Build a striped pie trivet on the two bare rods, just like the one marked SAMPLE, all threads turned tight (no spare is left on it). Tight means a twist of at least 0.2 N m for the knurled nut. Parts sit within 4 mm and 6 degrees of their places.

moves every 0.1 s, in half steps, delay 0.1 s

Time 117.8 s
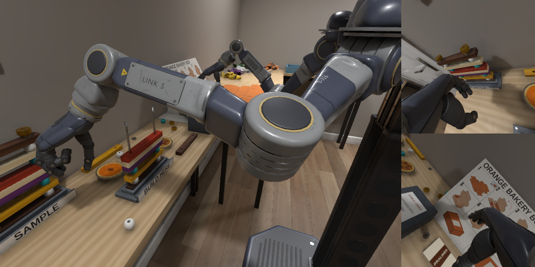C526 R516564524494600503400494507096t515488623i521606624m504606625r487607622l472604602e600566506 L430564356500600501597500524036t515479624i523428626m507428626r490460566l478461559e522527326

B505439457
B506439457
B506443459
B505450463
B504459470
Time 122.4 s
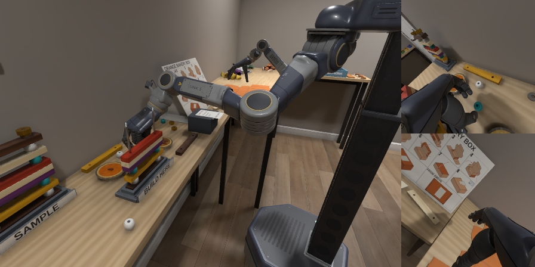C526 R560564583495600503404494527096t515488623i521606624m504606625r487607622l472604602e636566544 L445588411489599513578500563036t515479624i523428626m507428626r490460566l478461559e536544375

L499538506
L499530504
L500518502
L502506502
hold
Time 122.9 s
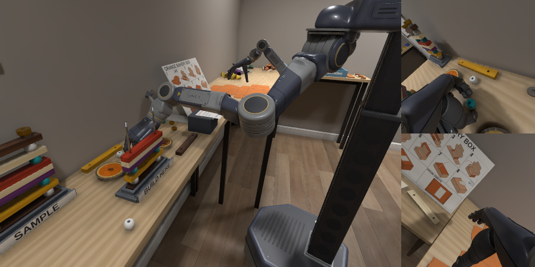C526 R560564583495600503404494527096t515488623i521606624m504606625r487607622l472604602e636566544 L444596412489599513578500563036t515479624i523428626m507428626r490460566l478461559e536546377

hold
Lt500495500i500505500m500505500
Lt500488500i500512500m500512500
Lt501494499i500504499m499503499
Lt500498500i500503500m499503500
Lt500499499i500502499m500502499
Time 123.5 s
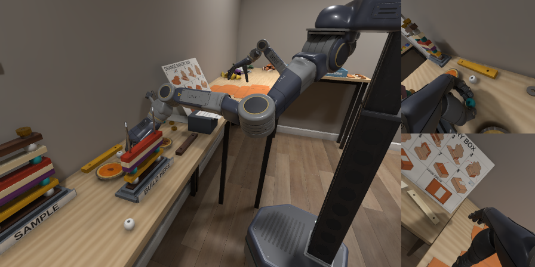C526 R560564583495600503404494527096t515488623i521606624m504606625r487607622l472604602e636566544 L444596412489599513578500563021t515471624i523435625m506435625r490460566l478461559e536546377

Lt501490497i499508498m500508498r500500498l501500499
Lt502481494i499511497m500510496r500500497l501500497
Lt502479493i499511497m499511496
L500496500r500500497l501500497
L494482501500504500500r500500497
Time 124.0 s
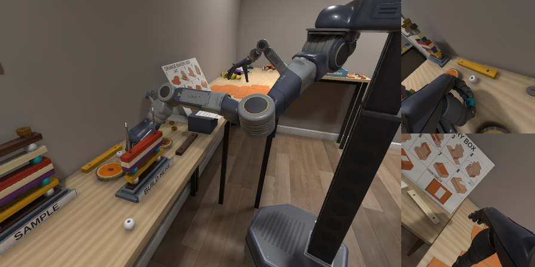C526 R560564583495600503404494527096t515488623i521606624m504606625r487607622l472604602e636566544 L444596412489599513578500563015t516468623i524439625m506438625r490460563l479461557e536546377

L486462500500512500500l501499498
L471434496500522500500r500500497l500500498
L462414490500532500500e480450489
L464404477500536502500r500499497l500500498e485446480
L478404463500536502500e496452472
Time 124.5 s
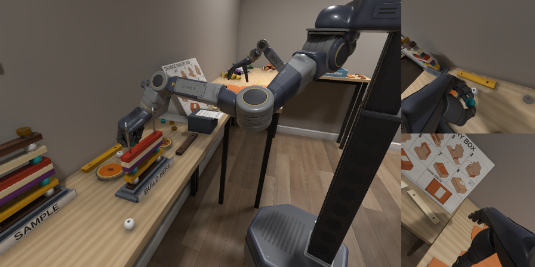C526 R560564583495600503404494527096t515488623i521606624m504606625r487607622l472604602e636566544 L437581411492599515588500547014t516468623i524439625m505438625r490460559l479461554e532536374

L496406448502538500500e509460464
L511410438500538500500t501481494r500499499l500499499e516464461
L522418432500538502500e524470458
L530422431500538502500
L533428426500538500500r499499499l500499499
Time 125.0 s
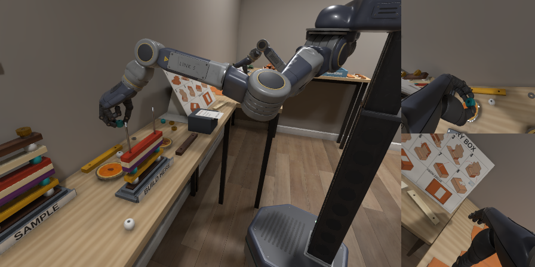C526 R560564583495600503404494527096t515488623i521606624m504606625r487607622l472604602e636566544 L438557395497598517599500514014t516468624i524439625m505438625r490459557l478459552e538527363

L535432424500538500500
L534436420500538500500
L534442418500538500500
L534458418500536500500
L533476424500532500500
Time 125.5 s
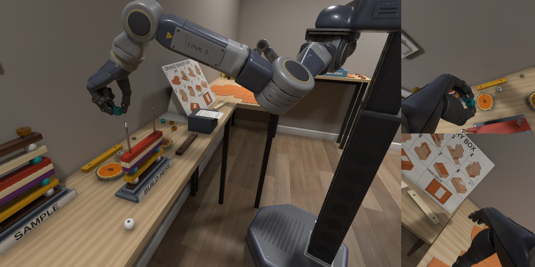C526 R560564583495600503404494527096t515488623i521606624m504606625r487607622l472604602e636566544 L446540374503598518598500479014t516468624i524439625m505438625r490458556l478459551e541520357

L528492445498522500500
L522502468498514500500
L512504486
L506502497500502500500
hold
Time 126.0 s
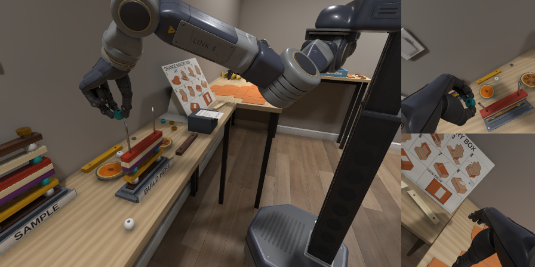C526 R560564583495600503404494527096t515488623i521606624m504606625r487607622l472604602e636566544 L451539363506598516593500465014t516468624i524439625m505438625r490458556l478459551e542518356

hold
L508500511496500503500e509504493
L513502522493500505500e520512485
L513506520493500505500t500481493i497511496r500499499
L508506513495500505500
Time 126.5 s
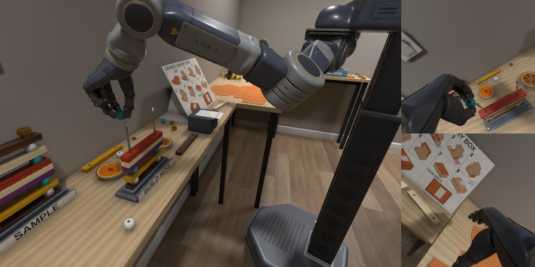C526 R560564583495600503404494527096t515488623i521606624m504606625r487607622l472604602e636566544 L453540366504599513593501464014t516468624i524439625m505438625r490458556l478459551e545520354

L505510505
L502514502498500500500
L502514500
L504512501
hold
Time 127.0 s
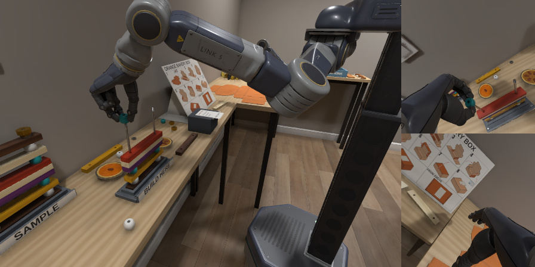C526 R560564583495600503404494527096t515488623i521606624m504606625r487607622l472604602e635566544 L453544367503599511593501464015t515468624i523439625m505438625r490457556l478459551e546523354

L504500499
hold
hold
L502516502
L502536502
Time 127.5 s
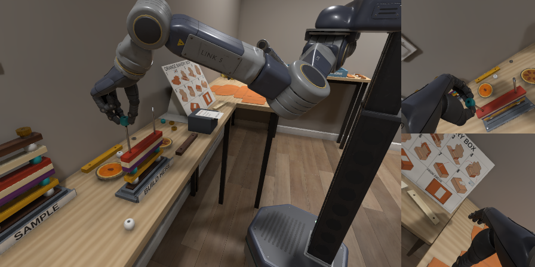C526 R560564583495600503404494527096t515488623i521606624m504606625r487607622l472604602e635566544 L453546367503599511593501464015t515468624i523439625m505438625r490457556l478459551e547524354

L504558499
L504568499
L504564499
L504550501
L502532502e506512501
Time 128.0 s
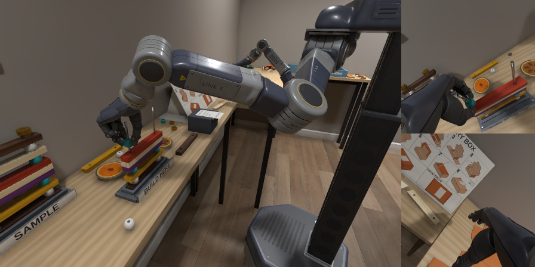C526 R560564583495600503404494527096t515488623i521606624m504606625r487607622l472604602e635566544 L453562367503599511593501464015t515468624i523439625m505438625r490457556l478459551e549534355

L502518502
L504506499
hold
hold
L502498500
hold
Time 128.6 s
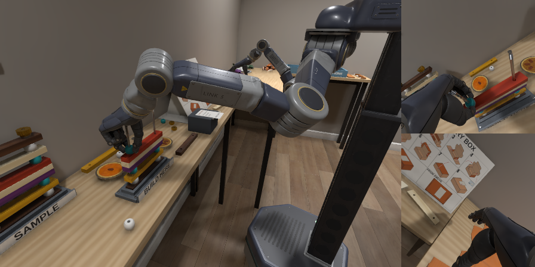C526 R560564583495600503404494527096t515488623i521606624m504606625r487607622l472604602e635566544 L453565367503599511593501464015t515468624i523439625m505438625r490457556l478459551e550534355

hold
Lt500486496i499508498m500508497
Lt500495499i500503499m500503499
Lt500501500i500499500m500499500
Lt500502500i500498500m500498500
Lt500503500i499497500m500497500
Lt500504500i500496500m500496500
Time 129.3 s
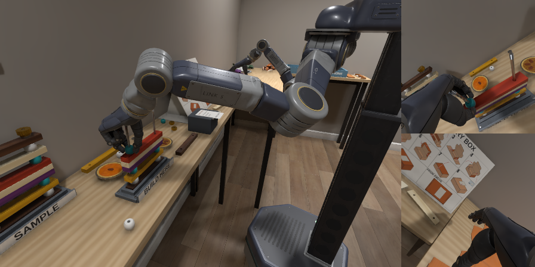C526 R560564583495600503404494527096t515488623i521606624m504606625r487607622l472604602e635566544 L453565367503599511593501464019t515471624i523437625m505436625r490457556l478459551e549534355

Lt500506500i500493500m500493500r500501504l500501504
Lm501494500r500501503l500501503
Lr500502506l501502506
Ll500500503
L502496500i501499500l500500503
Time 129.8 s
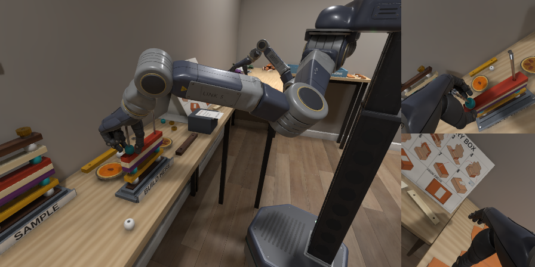C526 R560564583495600503404494527096t515488623i521606624m504606625r487607622l472604602e635566544 L453565367503599511593501464033t515477624i523430625m506429625r490459561l478460556e549534355

L501480494502498500500r500500502l500500502
L498460486504496499500r500500502
L493432479504494499500r500500502
L490412477504492497500r500500502l501500501
L491406491506492497500r500500502
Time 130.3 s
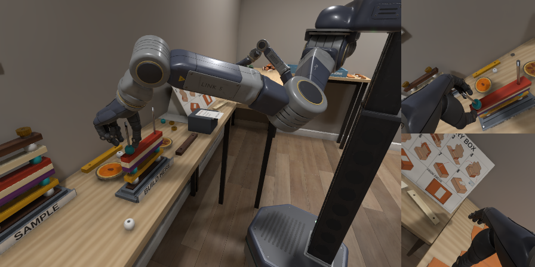C526 R560564583495600503404494527096t515488623i521606624m504606625r487607622l472604602e635566544 L451554363503599513595502468033t515477624i524429625m506429625r490460564l478460558e546526355

L494416513506494499500e481452505
L499446545506494499500l500501501e492474501
L501476573506492497500
L502502591506492497500
L501520601506492499500
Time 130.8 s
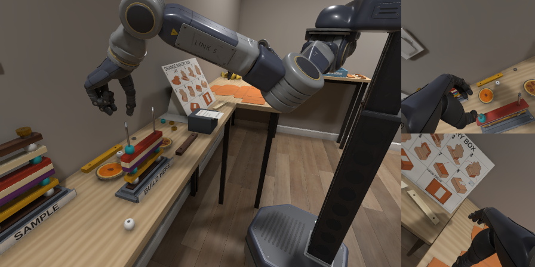C526 R560564583495600503404494527096t515488623i521606624m504606625r487607622l472604602e636566544 L450540374504598519597501474033t515477624i524429625m506429625r490460566l478461560e543522356

L501532603506492499500
L501536601508492499500e492532515
L499538599508490499500e489530520
L499540597506490499500e486530524
L501542597506492499500e484528527
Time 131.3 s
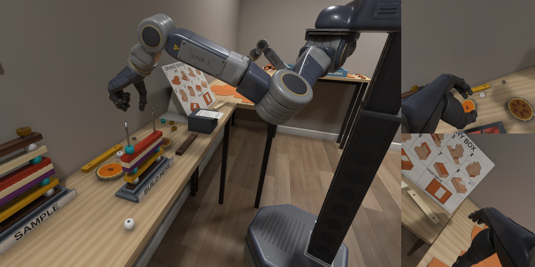C526 R560564583495600503404494527096t515488623i521606624m504606625r487607622l472604602e636566544 L449549402504597525598501483033t515477624i524429625m506429625r490460566l478461560e541531361

L501544597508492499500e484528529
L501544597508490499500e481526533
L503544597508490499500e481526535
L505542596508492499500e480526539
L505542596506492499500e480524541
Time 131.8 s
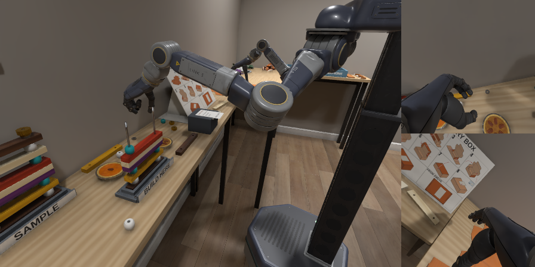C526 R560564583495600503404494527096t515488623i521606624m504606625r487607622l472604602e636566544 L448562428503595532600500491033t515477624i524429625m506429625r490460566l478461560e536538369

L507542598506492501500e478522544
L509542598506490501500e481524547
L510542596506490499500e481522551
L512542595508492499500e482522553
L516542595508492501500e484522555
